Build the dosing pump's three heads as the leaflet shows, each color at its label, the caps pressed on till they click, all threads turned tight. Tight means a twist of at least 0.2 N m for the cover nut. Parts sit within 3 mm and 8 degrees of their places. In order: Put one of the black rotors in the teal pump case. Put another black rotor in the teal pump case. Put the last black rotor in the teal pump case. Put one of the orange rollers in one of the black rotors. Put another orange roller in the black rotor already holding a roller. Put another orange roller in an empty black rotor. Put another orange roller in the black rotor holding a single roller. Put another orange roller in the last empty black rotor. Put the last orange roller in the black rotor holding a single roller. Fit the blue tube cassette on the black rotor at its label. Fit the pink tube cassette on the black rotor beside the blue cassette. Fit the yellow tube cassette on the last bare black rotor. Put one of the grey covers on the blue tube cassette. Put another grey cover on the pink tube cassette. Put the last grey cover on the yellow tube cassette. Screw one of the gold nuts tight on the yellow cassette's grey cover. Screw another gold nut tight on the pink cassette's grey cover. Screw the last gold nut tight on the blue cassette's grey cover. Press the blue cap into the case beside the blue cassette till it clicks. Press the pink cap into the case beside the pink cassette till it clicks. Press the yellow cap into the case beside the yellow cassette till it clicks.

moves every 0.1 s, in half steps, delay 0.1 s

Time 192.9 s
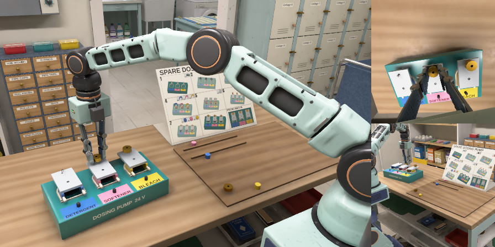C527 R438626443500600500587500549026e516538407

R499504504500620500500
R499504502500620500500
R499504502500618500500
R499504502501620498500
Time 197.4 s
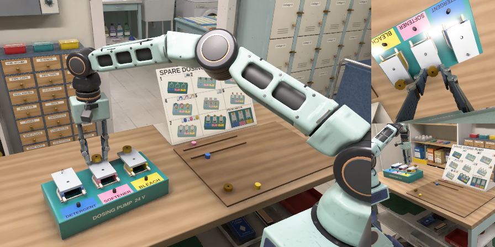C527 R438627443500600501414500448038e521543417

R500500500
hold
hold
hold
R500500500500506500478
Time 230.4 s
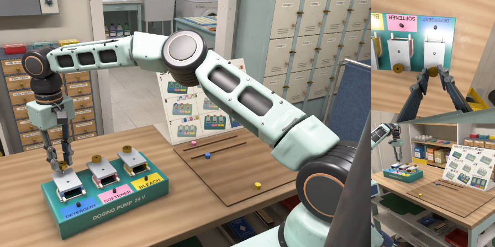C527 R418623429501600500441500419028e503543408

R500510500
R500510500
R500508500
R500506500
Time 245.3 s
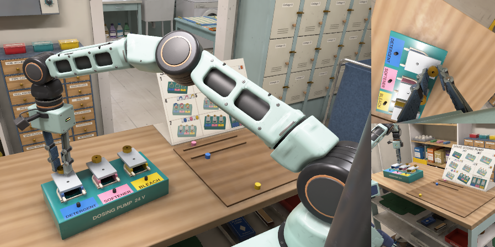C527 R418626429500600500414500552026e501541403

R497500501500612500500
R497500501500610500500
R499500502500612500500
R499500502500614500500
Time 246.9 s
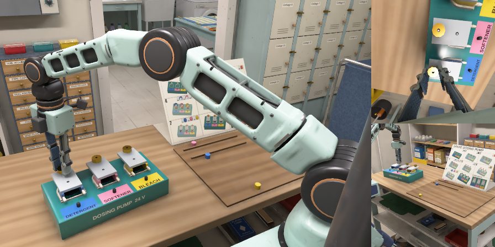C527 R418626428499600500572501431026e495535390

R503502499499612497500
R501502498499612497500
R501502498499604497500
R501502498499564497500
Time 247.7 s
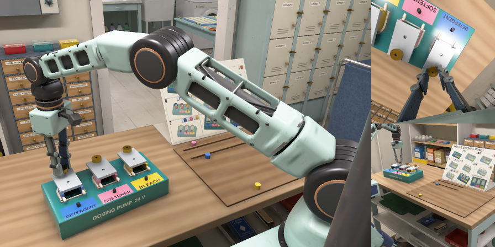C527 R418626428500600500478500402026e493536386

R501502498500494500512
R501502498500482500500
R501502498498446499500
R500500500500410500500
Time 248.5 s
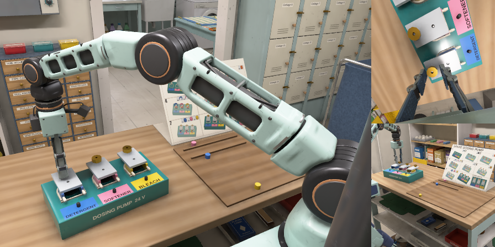C527 R418627428500600500564500423038e495536391

R500500500500390500500
R500500500500390500500
R500500500500388500500
R500500500500388500500
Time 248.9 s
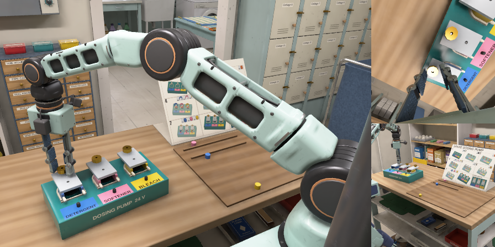C527 R418627428500600500600500496038e497536394

R498500499499388502500
R500500500499388502500
R500500500500390500500
R500500500500388500500
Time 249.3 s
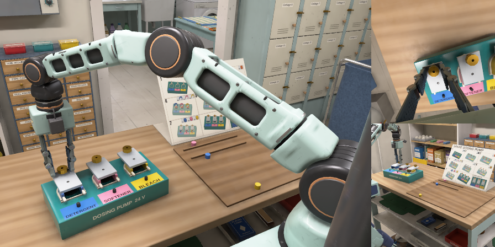C527 R418627428500600500569500572038e498537397

R500500500500390500500
R500500500500390500500
R498500499500388500500
R500500500499390502500e510508520
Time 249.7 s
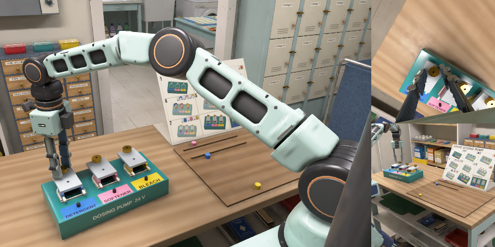C527 R418627428500600500494500600038e499539400

R500500500499388502500
R500500500502388501500
R498500499502390501500
R500500500500390500500
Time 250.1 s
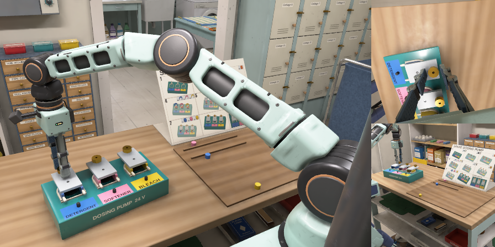C527 R418627428500600500421500561038e501540404

R501500503500390500500
R500500500500388500500
R500500500500388500500
R500500500499396502500
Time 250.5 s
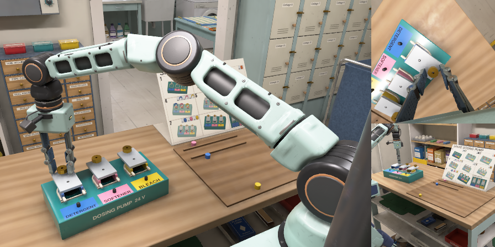C527 R418627428500600500401500483038e502543406

R500500500499434502500
hold
hold
R500500500500500500500
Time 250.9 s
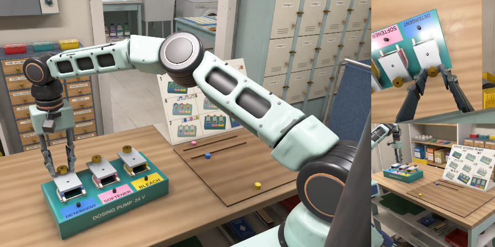C527 R418627428500600500416500446038e503543407

hold
hold
R500500500500506500478
R500500500500518500500e499504502
R498500499500554500500
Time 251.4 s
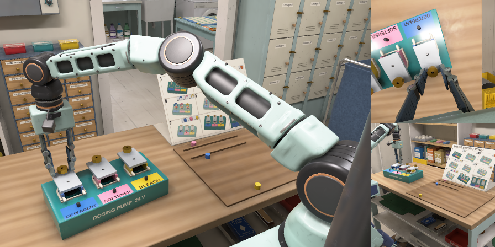C527 R418627428500600500414500449032e503543407

R498500499500590500500
R496500499500606500500
R497500501500612500500
R497500501500612500500
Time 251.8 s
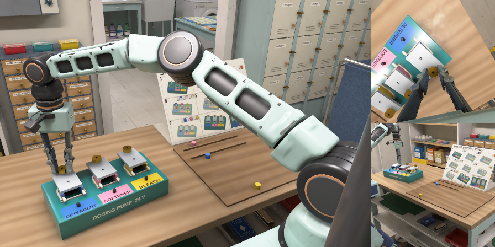C527 R418627428500600500401500512026e502541405

R497502501498614499500
R497502501498612499500e492500493
R497502501501610498500
R499502502501610498500
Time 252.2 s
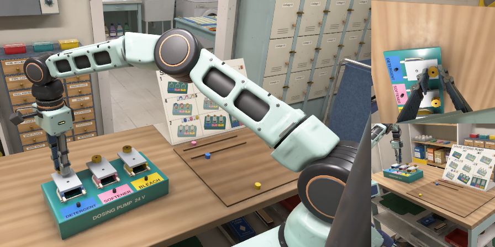C527 R418627429500600500443500582026e501540402

R499502504498612499500
R499502504498612499500
R501502503500612500500
R501502503501614498500
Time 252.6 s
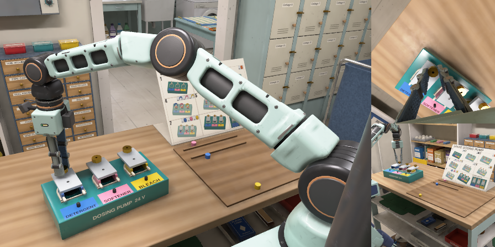C527 R418627429500600500523500597026e499538399

R501502503501612498500
R503502503500610500500
R503502503500612500500
R504502501501612498500e495498490
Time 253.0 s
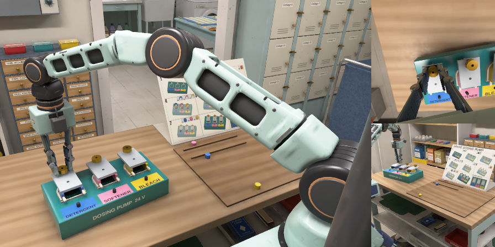C527 R418627429499600500588501548026e498536396

R504502501501612498500
R504502501499610497500
R504502501499612497500
R504502499501610498500
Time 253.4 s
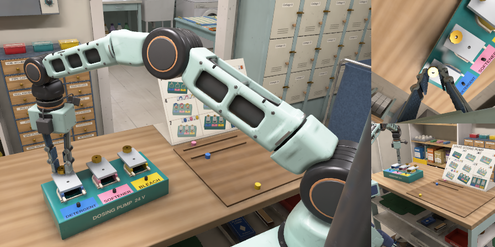C527 R418627429499600500594501466026e496536393

R504502499501612498500
R504502499499612497500
R503504499499610497500
R503504499499612497500
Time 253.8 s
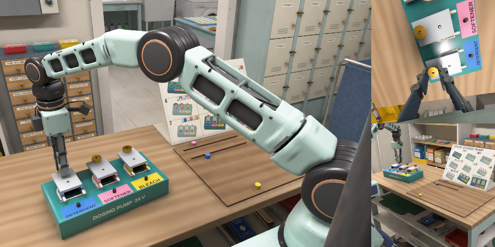C527 R418627428499600500537501407026e495535389

R503504499499604497500
R503502499499564497500
R503502499499522497500
hold
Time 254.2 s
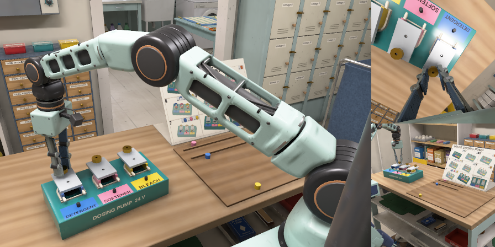C527 R418627428499600500479500402026e493535386

hold
R503502499499494497512
R503502499499482497500
R503502499501444498500
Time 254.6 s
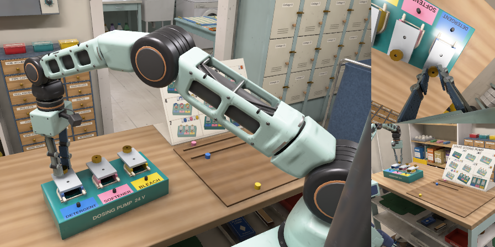C527 R418627428500600500481500402028e493536387

R498500499500406500500
R498500499500390500500
R499500502500388500500
R500500500499388502500
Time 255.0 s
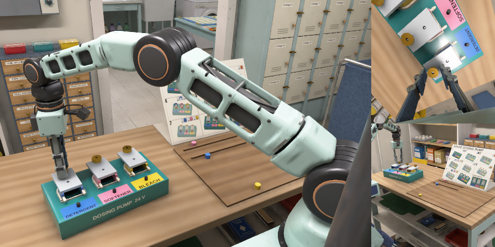C527 R418627428500600500547500412038e494536390

R500500500499388502500
R498500499500388500500e511504523
R498500499500388500500
R500500500500388500500
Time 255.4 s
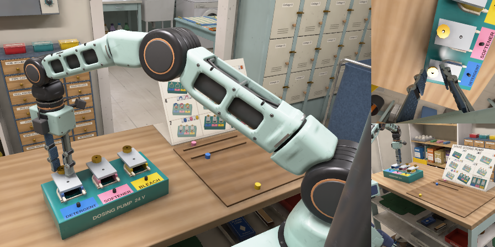C527 R418627428500600500597500477038e497536394

R501500498500386500500
R498500499500386500500
R498500499500388500500
R500500500500388500500
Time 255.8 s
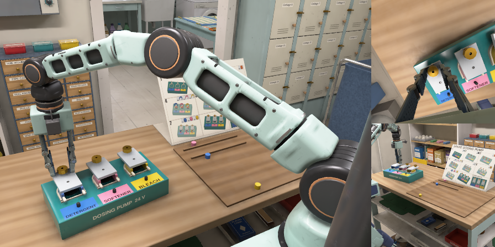C527 R418627428500600500582500558038e498537397

R501500498500388500500
R500500500500388500500
R500500500500388500500
R500500500499388502500
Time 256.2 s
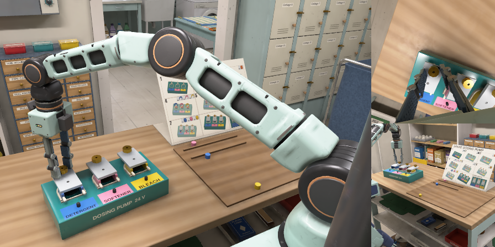C527 R418627428500600500510500599038e499539400

R500500500499388502500
R500500500500388500500
R500500500500386500500
R500500500500388500500e508512515
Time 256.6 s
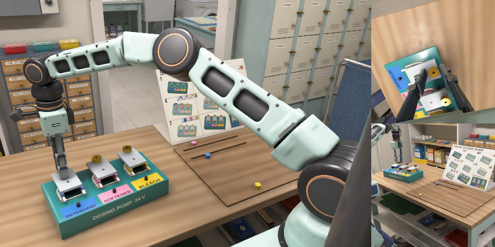C527 R418627428500600500432500574038e501540403

R499498502502396501500
R500500500502436501500
R501500498500476500500
R500500500
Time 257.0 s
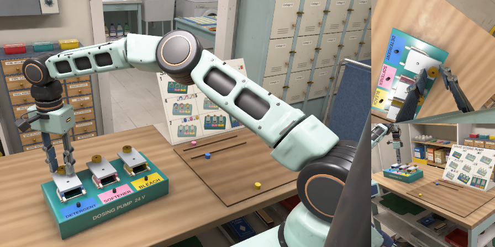C527 R418627428500600500402500522038e502541405

hold
R500500500500502500478
R500500500
hold
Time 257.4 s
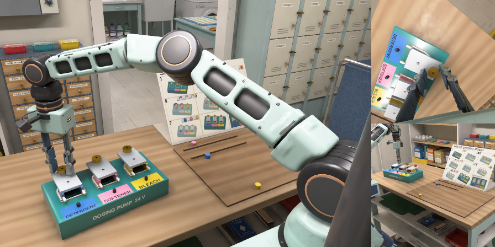C527 R418627428500600500402500521031e502541405

hold
hold
hold
hold
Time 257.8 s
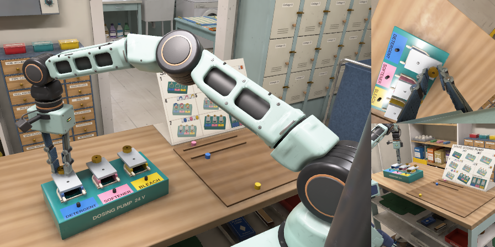C527 R418627428500600500402500522026e502541405

hold
R500500500500544500500
R497500501500590500500
R497500501500606500500
R497502501500606500500
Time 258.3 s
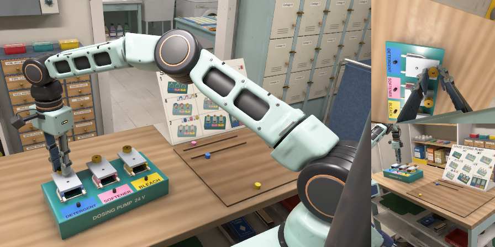C527 R418627428500600500426500568026e501540403

R497502501498608499500
R499502502498608499500e494500494
R499502502498608499500
R499502502498606499500
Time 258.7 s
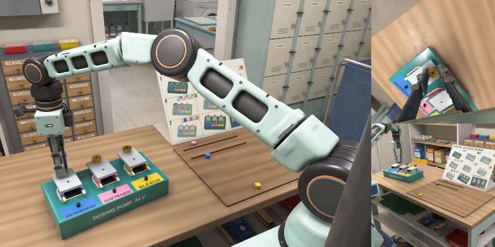C527 R418627429500600500498500600026e500539401

R499502502498606499500
R499502502498608499500
R501502503498606499500
R501502503500606500500
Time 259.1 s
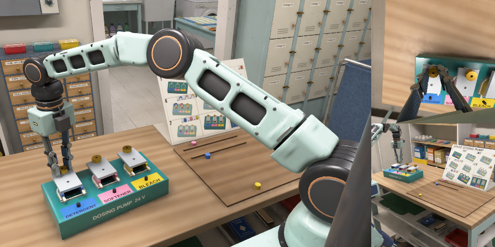C527 R418627429500600500571500571026e498538397

R501502503500606500500
R501502503498608499500
R501502503499608497500e495502490
R501502503501602498500
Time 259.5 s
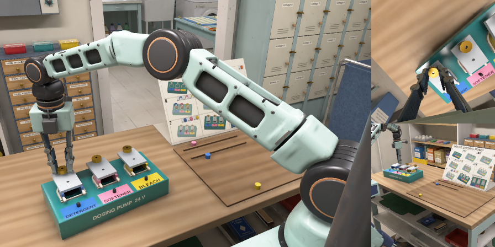C527 R418627429500600499600500498026e497537395

R501502503501584498500
R501502503501564498500
R501502503501556498500
R501502503501554498500
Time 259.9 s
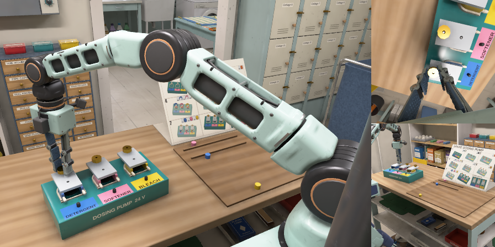C527 R418627429500600500585500448026e496536393

R501502503500554500500
R501502503500556500500
R500502500503556499500
R498502499503550499500
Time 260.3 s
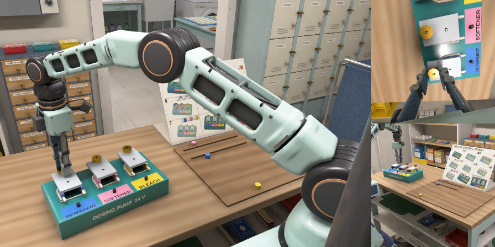C527 R419627429500600500559500419028e495536391

R498502499500532500500
hold
hold
R497502501500502500511
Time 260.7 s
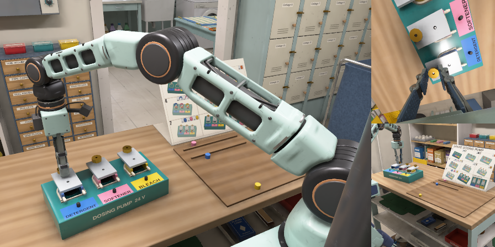C527 R419627429500600500547500412028e495536390

hold
hold
hold
hold
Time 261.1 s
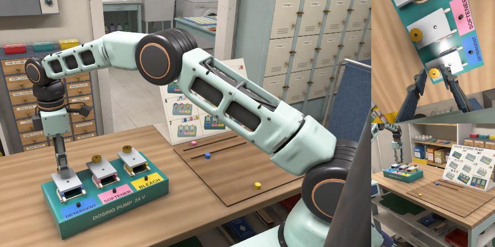C527 R418627429500600500546500411039e494536390

hold
R504470501502496501500
R513442506502492501500
R547434522500484500497
R583452541498476499500
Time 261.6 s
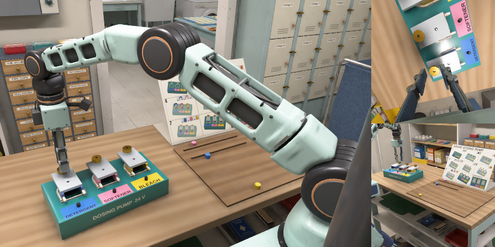C527 R421619430499600501550501414039e499529390

R606476555500468500500e573430527
R616498558500464500500
R619512559499462497500
R619514559499460497500
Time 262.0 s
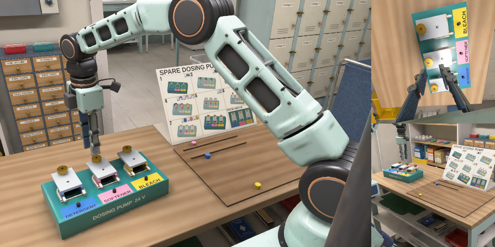C527 R444615442499600500570501428036e515515396

R617516558500458500500
R617516558500456500500
R617516560501454498500
R617516560501454498500
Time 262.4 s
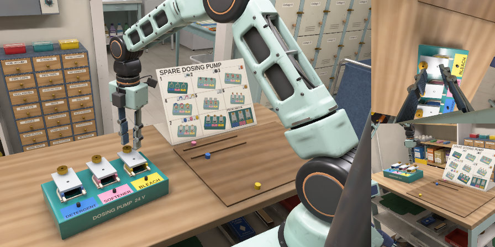C527 R470619455499600500589501454036e529509401

R619516559500454500500
R617516558500456500500e567496533
R617516560501456498500
R615518560501458498500
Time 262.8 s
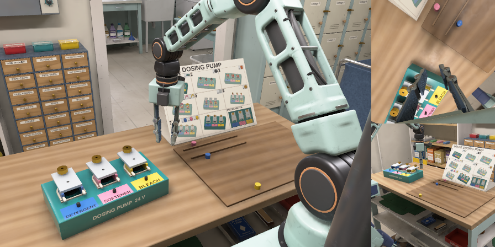C527 R495623468499600500599501487036e543508408

R614526557500460500500
R609538553500462500500
R588554544501466498500
R563566532501470498500
